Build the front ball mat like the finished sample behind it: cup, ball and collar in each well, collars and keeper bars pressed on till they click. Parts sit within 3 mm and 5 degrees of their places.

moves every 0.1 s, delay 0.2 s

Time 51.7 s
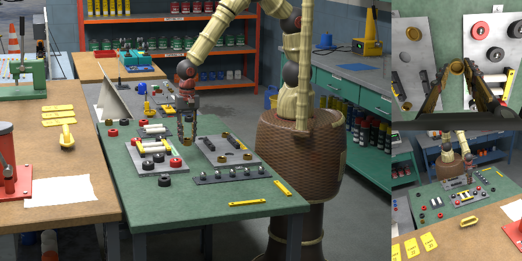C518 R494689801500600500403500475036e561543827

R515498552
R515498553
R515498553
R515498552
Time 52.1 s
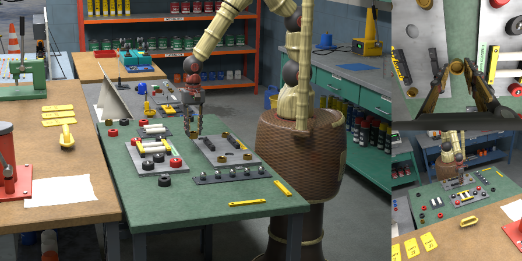C518 R499689821500600500403500475036e566540837

R515500552
R514504552501500500500
R514509548
R510517534
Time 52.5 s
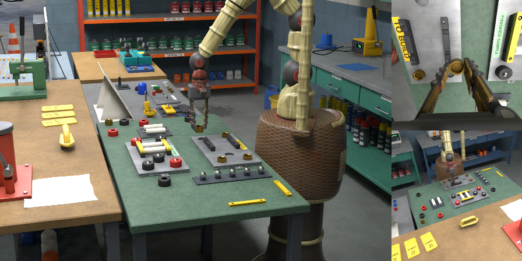C518 R505689843500600500403500475036e571538845

R505522518501500500500
R502518506
R501511501
R501504500
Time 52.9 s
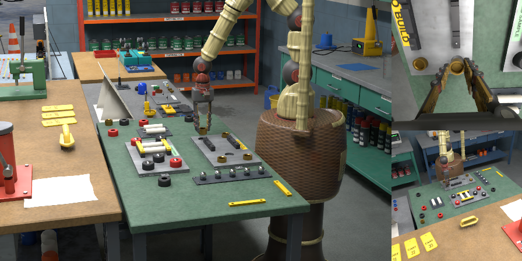C518 R509698858500600500403500475036e567541851

R502501501
R501499501
hold
hold
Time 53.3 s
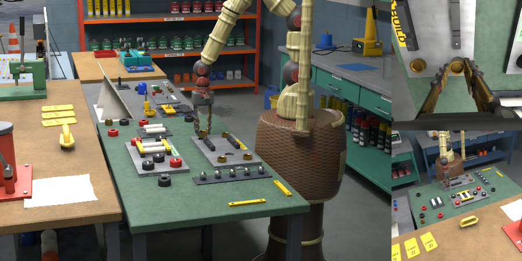C518 R509700858500600500403500475036e565542852

hold
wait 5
R501499500
R501501499
R501503499
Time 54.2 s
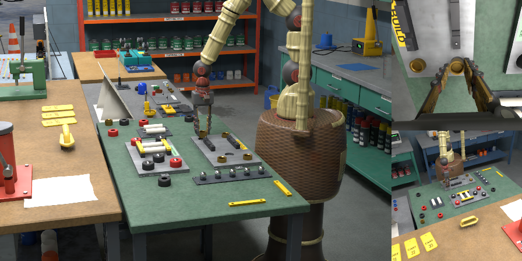C518 R509700858500600500403500475036e565542852

R501504500
R501503501
R501503501
R501503501
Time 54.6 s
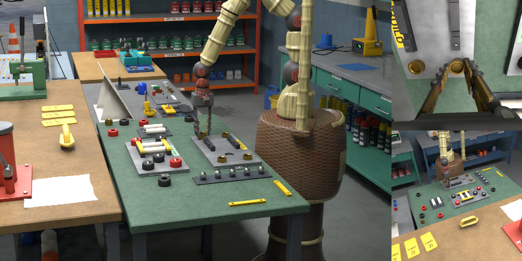C518 R509702858500600500403500475036e563543852

R502503500
R502502500
hold
hold
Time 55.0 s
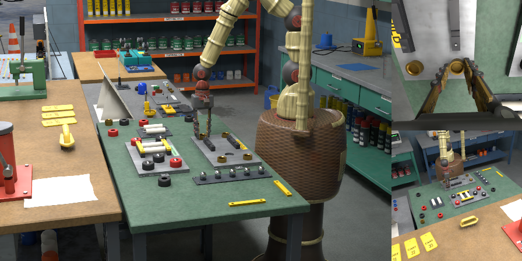C518 R509704858500600500403500475036e562544852

R501498501
hold
R501499501500500500513
hold
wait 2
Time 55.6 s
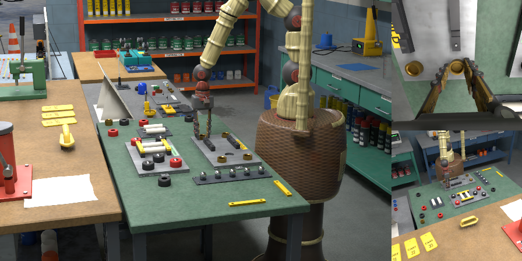C518 R509705858500600500403500475036e561545852

R501498500
hold
hold
hold
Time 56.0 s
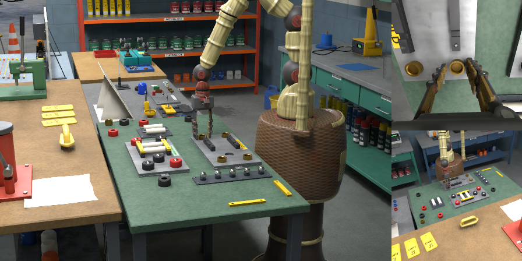C518 R509705858500600500403500475049e561545852

R501490501
R501480501
R501471501
R502469500
R502475500
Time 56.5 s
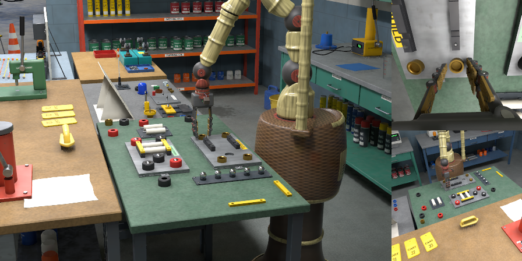C518 R508701858500600500403500475049e564543852

R502485500
R500493501
hold
hold
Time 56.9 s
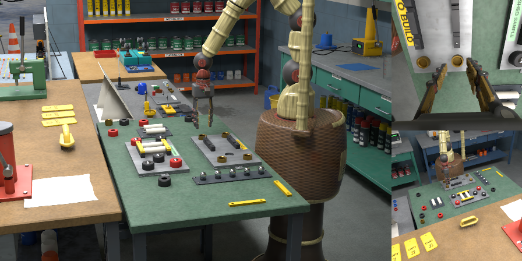C518 R509691858500600500403500475049e572538851

hold
B500500501
B501496507
B503489518
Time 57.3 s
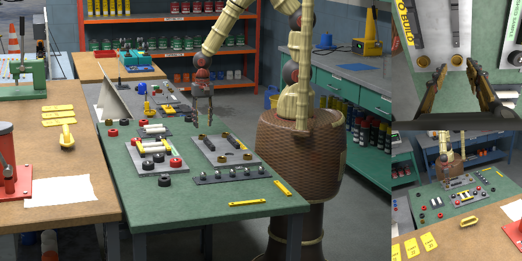C518 R509691858500600500403500475049e572538851

B506482531
B508475543
B510469554
B512464564
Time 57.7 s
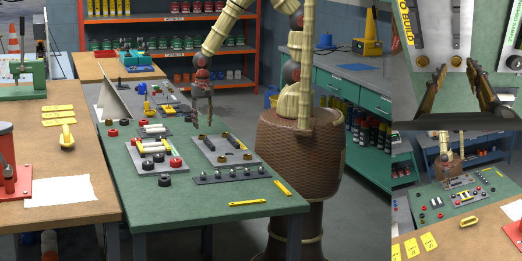C518 R508691856500600500405500470049e572538853

B514460571
B515457575
B516456578
B516456578
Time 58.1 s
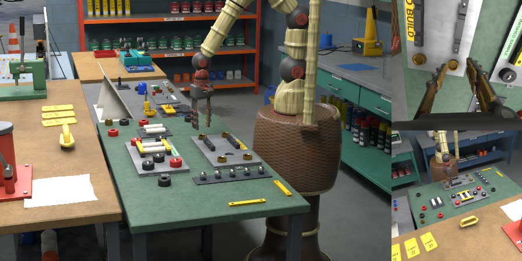C518 R508691852500600500413500451049e570538860

B515457575
B514459570
B513464563
B511469555
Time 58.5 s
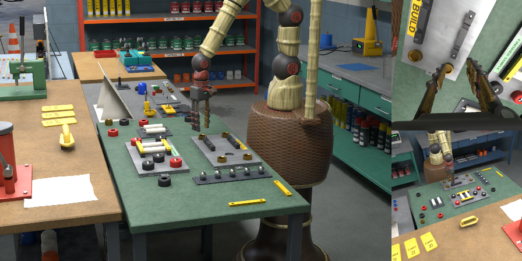C518 R508691846500600500426500433049e567538868

B508475544
B505482531
B503490518
hold
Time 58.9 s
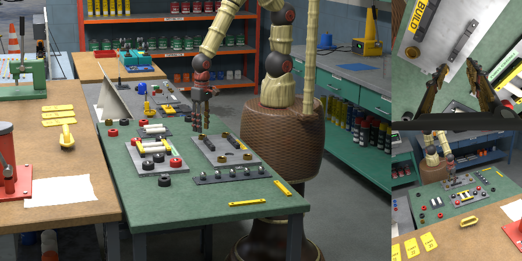C518 R508691843500600500437500422049e563538874

hold
hold
hold
hold
